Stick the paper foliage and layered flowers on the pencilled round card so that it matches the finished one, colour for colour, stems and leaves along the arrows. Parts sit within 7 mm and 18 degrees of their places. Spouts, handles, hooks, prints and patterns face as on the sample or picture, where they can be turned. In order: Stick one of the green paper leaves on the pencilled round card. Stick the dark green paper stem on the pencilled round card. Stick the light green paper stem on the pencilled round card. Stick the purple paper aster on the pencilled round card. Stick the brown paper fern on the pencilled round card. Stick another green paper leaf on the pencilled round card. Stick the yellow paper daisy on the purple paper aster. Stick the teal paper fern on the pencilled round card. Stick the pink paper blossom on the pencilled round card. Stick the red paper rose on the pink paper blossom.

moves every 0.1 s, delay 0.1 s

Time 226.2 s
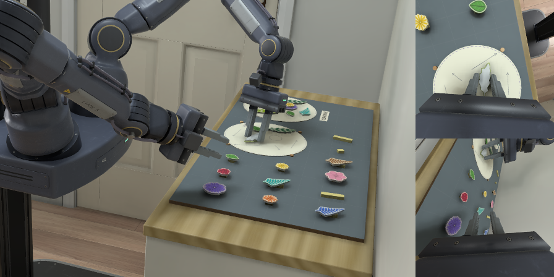C523 R518640558580542543537409520026e426568490 L542660623485597479418500557027e505565687

L500497501
L500498501
hold
hold
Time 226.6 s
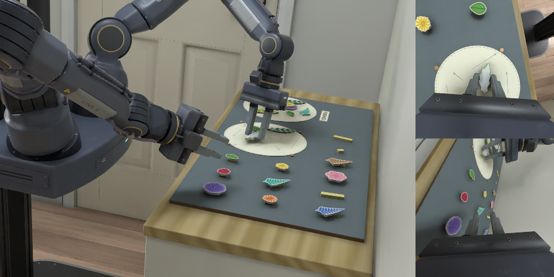C523 R518640558580542543537409520026e426568490 L542660624485597479418500557027e505564687

hold
L499499499
L498499496499501501500
L497499486497504503500
L497499476495507505500
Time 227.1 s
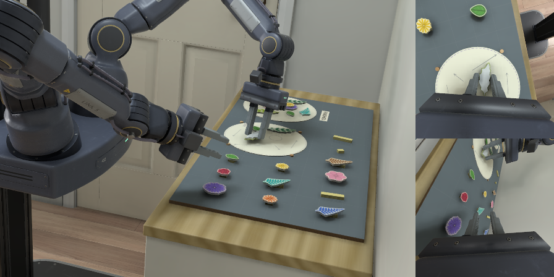C523 R518640558580542543537409520026e426568490 L541659620482596477420499560027e506566687

L496498466495509506500
L495496458494510507500
L494493455494510507500
L494490455493510507500
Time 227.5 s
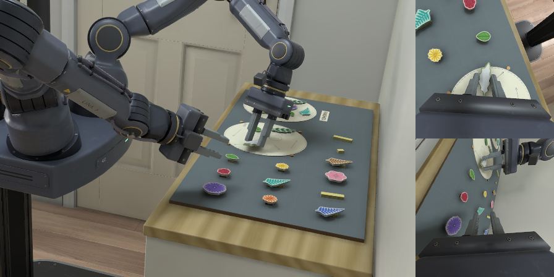C523 R518640558580542543537409520026e426568490 L540658603469591472429497570027e514573679

L493487455493510507500
L493485454493510507500
R500500501 L492484454494510507500
R503502503e506506497 L492485455494510507500
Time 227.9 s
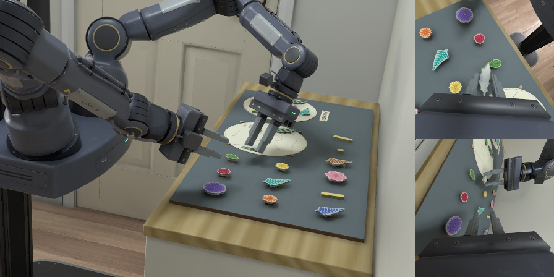C523 R519640558580542543537409520026e426568490 L537652584456585470440497580027e520581666

R509505506e515510497 L492487457494510507500
R514507508e521512497 L492490460494509506500
R516508510e524513497 L492494467495507505500
R516508510e521521493 L493496475496505504500
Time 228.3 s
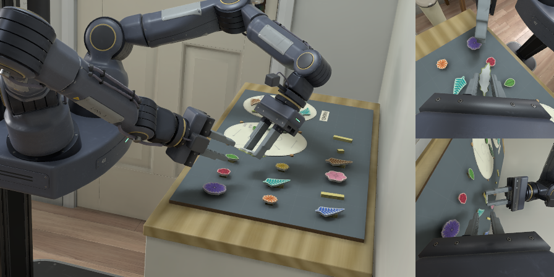C523 R525643561580542543537409520026e433573489 L535648568445578470451499587027e523588651

R514506508e516527491 L496498487497503502500
R511505507e511527490 L498499494
R507503505e507518494 L499499499
Re504510497 L499500500500500500500
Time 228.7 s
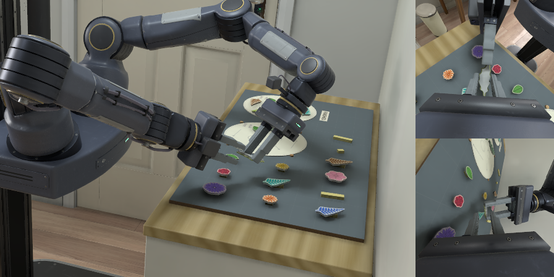C523 R529645563580542543537409520026e438582486 L534648565444577469452500588027e523590648

hold
R499499501
hold
R500500501500500500481
hold
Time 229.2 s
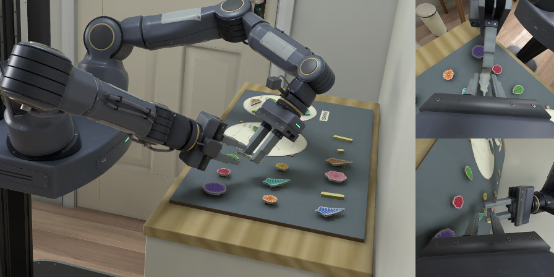C523 R529645564580542543537409520026e439583485 L534648565444577469452500588027e523590648

hold
R499499501
hold
hold
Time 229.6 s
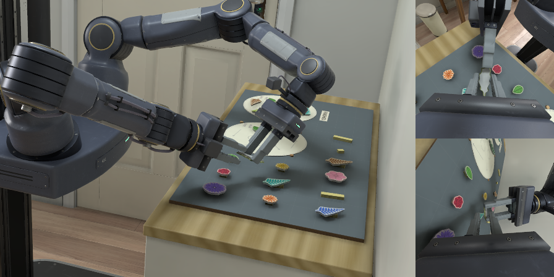C523 R529646564580542543537409520005e439583485 L534648566444577469452500588027e523590648

hold
hold
L499499501500500500523
hold
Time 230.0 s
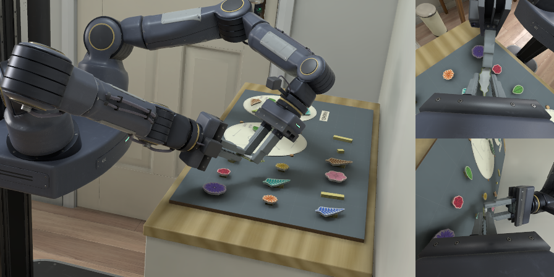C523 R529646564580542543537409520005e439583485 L534648566444577469452500588027e523590648

hold
hold
hold
hold
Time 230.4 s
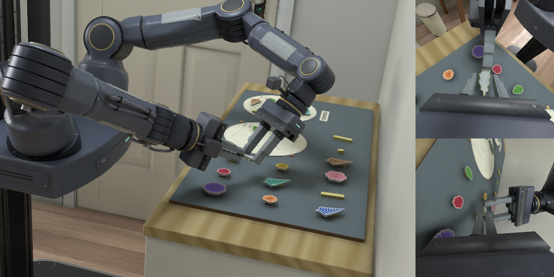C523 R529646563580542543537409520005e439583485 L534648566444577469452500588050e523590648

hold
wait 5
R499499501501501501500
R499499501504502502500
R499499501513507507500e496514494
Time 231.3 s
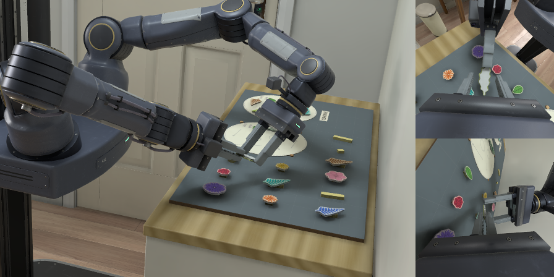C523 R529645564580542543538409518005e439583485 L534648566444577469452500588050e523590648

R499499500526513513500
R499499500535518518500
R500499501539521521500
R500499501540521521500
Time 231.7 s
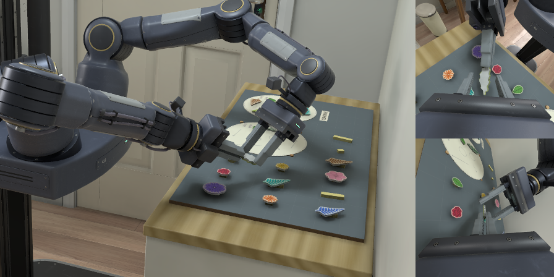C523 R529645564580543543559429462005e436592482 L534648566444577469452500588050e523590648

R499499501540521521500
R499500501541522521500
R499499501540521521500e496529495
R499499501540521521500
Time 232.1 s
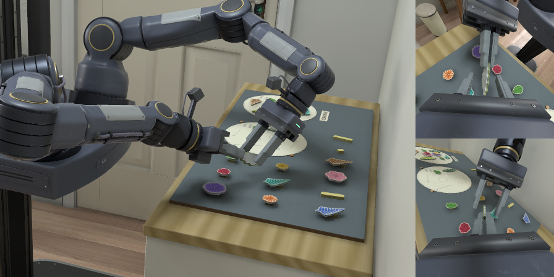C523 R529646564580542543556476421005e434605479 L534648565444577469452500588050e523590648

R500499500540521521500
R499500501540521521500e497529499
R500499501540522521500e500516500
R499499502540522521500e501506500
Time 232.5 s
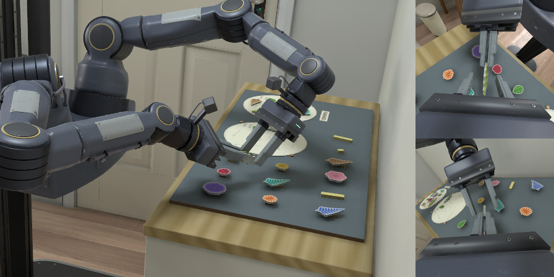C523 R529645563580542543522546414005e432615478 L534648566444577469452500588050e523591648

R500499501540521521500e500504500
R499500501541521522500e500501500 L499500501500500501486
R499499501540521521500e501497500 L499501501
R499499501536519519500e501496500
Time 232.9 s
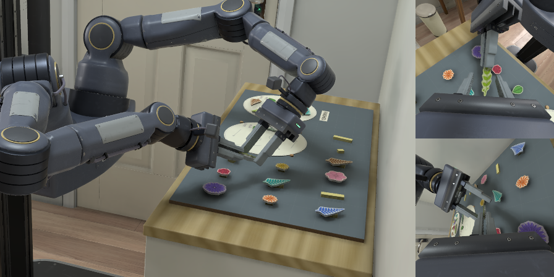C523 R529646563580542543480586453005e432616478 L534649566443576470452499588050e523591647

R499499501530516516500e500503500
R500499501520511510500e501502500 L499499501
R500499501512507506500
R499500501
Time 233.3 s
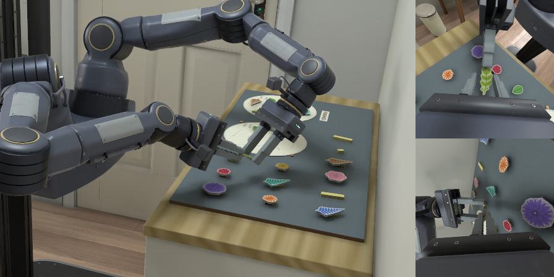C523 R529646563580542543464591479005e432616478 L534649566443576470452499588036e523591647

hold
hold
hold
L498499502
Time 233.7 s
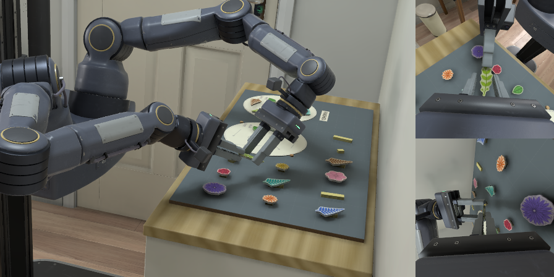C523 R529646563580542543463591480005e432616478 L534649566443576469452499588036e523591647

L498499503
L498499503
hold
L499499502
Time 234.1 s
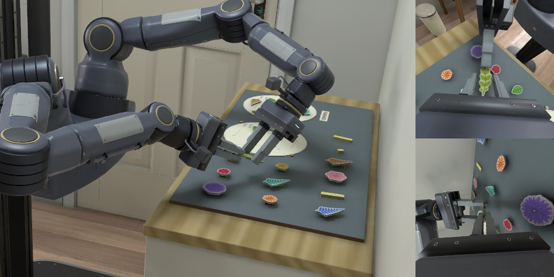C523 R529646563580542543463591480005e432616478 L533649566443576469452500588036e523591648

L499499502500499499490
hold
L499499501500500500500
hold
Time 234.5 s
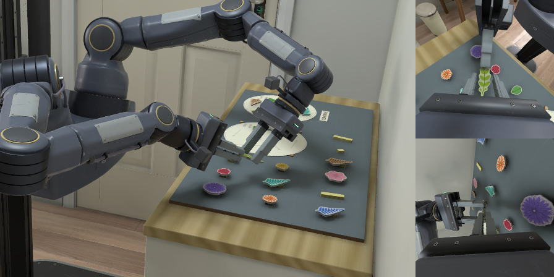C523 R529645563580542543463591480005e432616478 L533649567444577469452500588034e523590649

hold
hold
hold
L499500501
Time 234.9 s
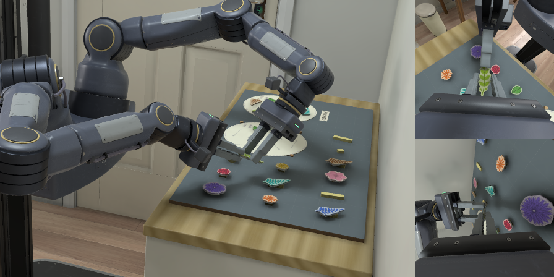C523 R529646563580542543463591479005e432616478 L533648566443577469452500588028e523590649

hold
hold
R500499501500500500511
hold
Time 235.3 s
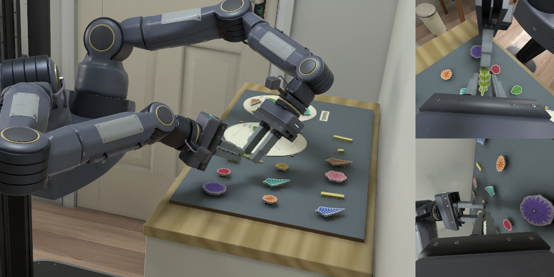C523 R529646563580543543463590479005e432616478 L533649566443576469452500588028e523590649

hold
hold
hold
R499499501
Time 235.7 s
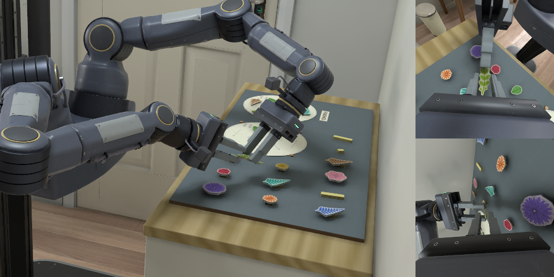C523 R529646563580542543463591479016e432616478 L533649566443577469452500588027e523590649

hold
hold
hold
R494497498500500500508
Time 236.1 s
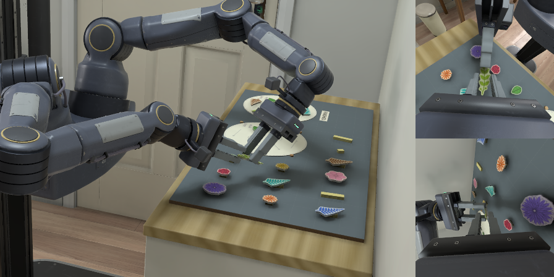C523 R529645563580542543463591480016e432616478 L533649566443576469452500588027e523590649

R487493493
R475486485 L499500503500502498500
R466481477 L500501508501504496500
R463477472 L500502519503508493500
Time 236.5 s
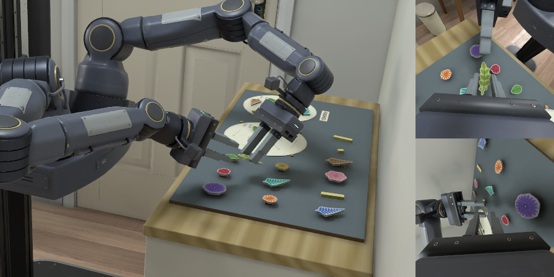C523 R520641557580542543463591480024e419606477 L533649567444578471454500589027e523590649

R465476470 L501504531504510491500
R470477472 L502505540504511491500
R475479474 L503505543503510492500
R477478473500500499540e477414559 L503505546503510492500
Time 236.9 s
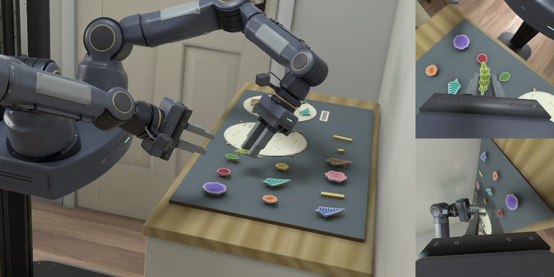C523 R507631543580543543463590480024e398570490 L534651584452586484469500595027e522584656

R476476470500500499540e482430563 L503506550502511491500
R474475468500499500540e487444563 L503507553502512490500
R474474468500499500540e494456558 L503506553502511489500
R475474468500499500540e492474543 L503505548502511489500
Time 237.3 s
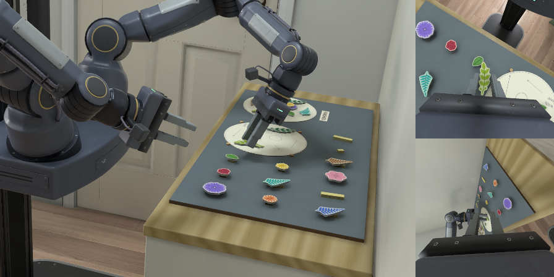C523 R498622532580543543463591480034e392546516 L535654603462592493483501598027e518577670

R475473466500500500540e487487529 L503504540502511490500
R475472463500500500540e483495520 L503504530501511491500
R476472463500500499540e484499513 L502502518500508493500
R478474465500500499539e488502509 L501501509500504496500
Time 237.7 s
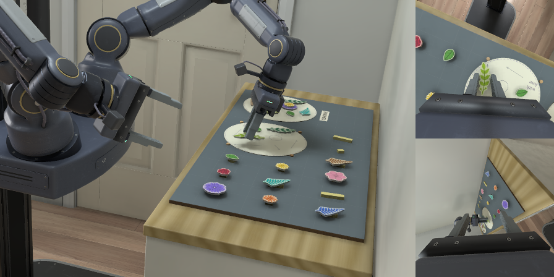C523 R487610515580542543463591480093e386542526 L537656616474596499498501600027e513572678

R483479472e492501505
R488484480e497500503
R493490488e502498502
R496495495e505497503
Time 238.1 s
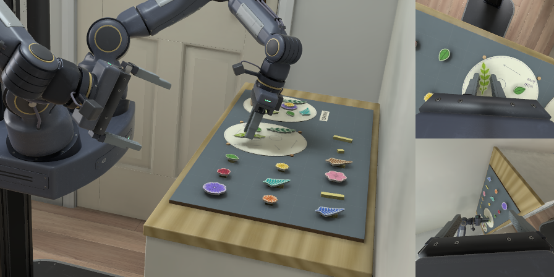C523 R483605508580542543463591480110e384542528 L537656616474597499498500600027e513571679

L499500501
hold
hold
L499500500
L499506500
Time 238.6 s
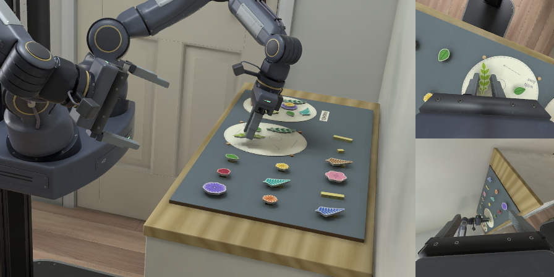C523 R483604507580542543463591480110e385541528 L537656616474597499498500600027e513572679

L499511501500501500500
L500512501
L500509501500500499500
L499506500
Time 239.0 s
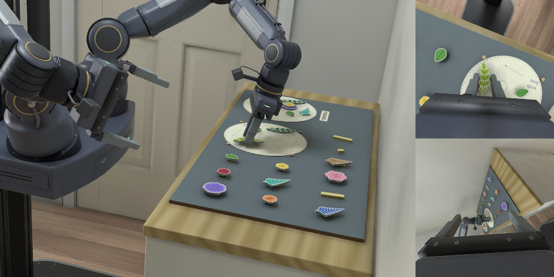C523 R483604507580542543463591480110e385541528 L537660616474597499499500600027e514574678

L499503501
hold
L499501501500500500504
hold
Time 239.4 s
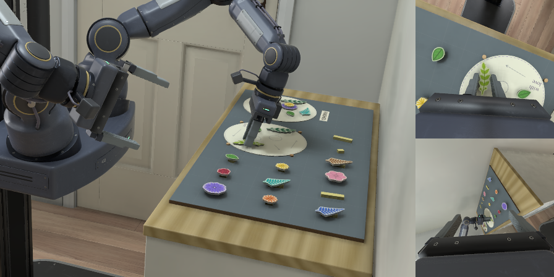C523 R483604507580542543463591480110e385541528 L537661616474597499498500600027e514574678

L499500501
hold
hold
hold
L500497500
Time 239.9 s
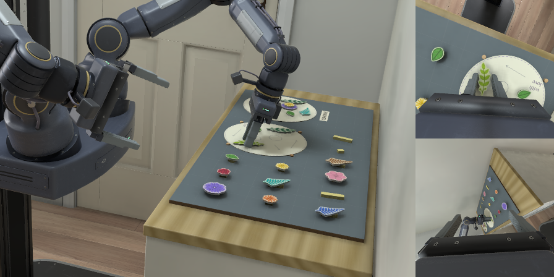C523 R483604507580542543463591480110e385541528 L537661616474597500498500600031e514574678

L500495500
L499493500
L499490500500500500529
L499486500500497500500
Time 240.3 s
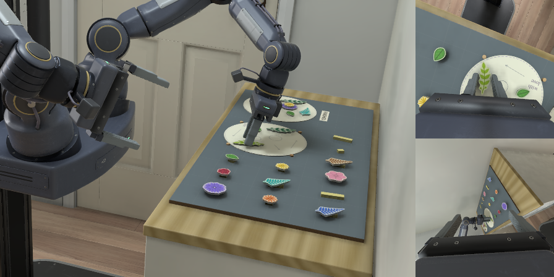C523 R483604507580542543463591480110e385541528 L537658616474597500498500600031e514573678

L498483498500493500500
L496482493500488500500
L494483486500483501500
R499499500 L493485481500481501500
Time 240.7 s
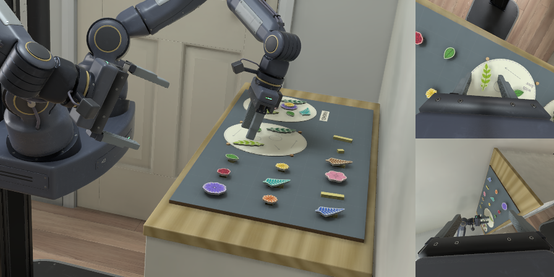C523 R483604507580542543463591480110e385541528 L535652613474597496482500598060e511568678

L491488478500480501500
L490491476499480501500
L490495475499480500500e499496492
L491498475500480500500
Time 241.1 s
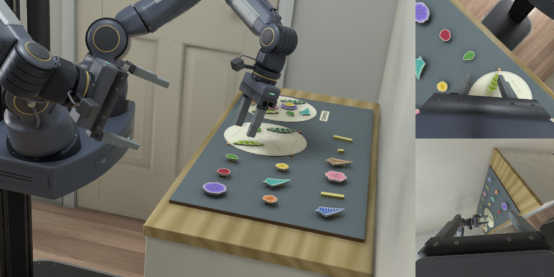C523 R483604507580542543463591480110e385541528 L532649603476596488455500590060e510565675

L490499475500480501500
L491499476499480501500
L491499476499480500500
L491499476499480500500
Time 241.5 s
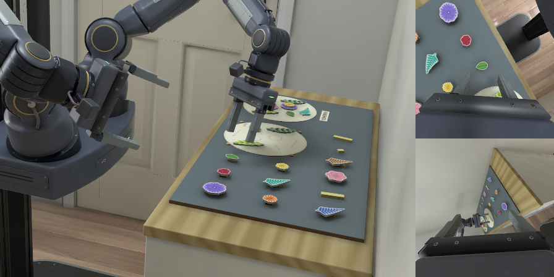C523 R483604507580542543463591480110e385541528 L528648592480596480429500571060e509563670

L491499476499480500500
L491499476499480500500
L491499476499480500500
L491499476499480501500
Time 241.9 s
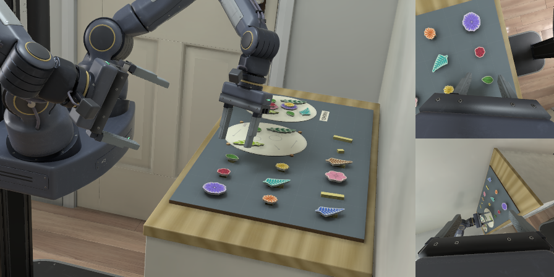C523 R483604507580542543463591480110e385541528 L525648581486596474412500548060e508560664

L491499476499480501500
L491500476499480500500
L491499477499480500500
L492499477499480500500
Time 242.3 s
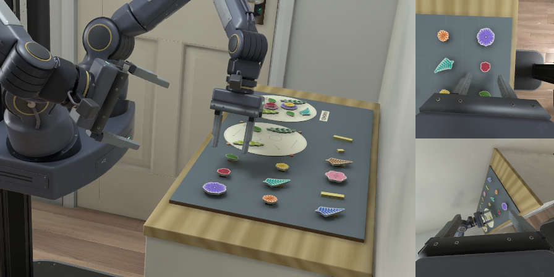C523 R483604507580542543463591480110e385541528 L522648572493595471403500525060e505557656

L492499477499480500500
L492499477499480500500
L492499477499480500500
L492501477499480500500
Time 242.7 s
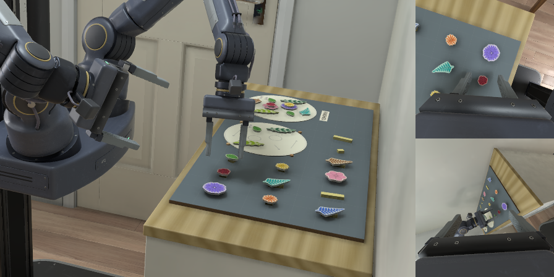C523 R483604507580542543463591480110e385541528 L519648562501595469400500496060e500553646

L492503478499480499500
L492505478499480499500
L492507479499480500500
L494509484499481500500
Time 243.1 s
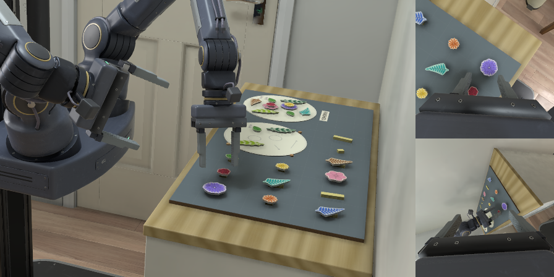C523 R483604507580542543463591480110e385541528 L516651552511595470406500465060e494551634

L496508488499482500500
L497506493500487500500
L498504498500493500500
L499502501
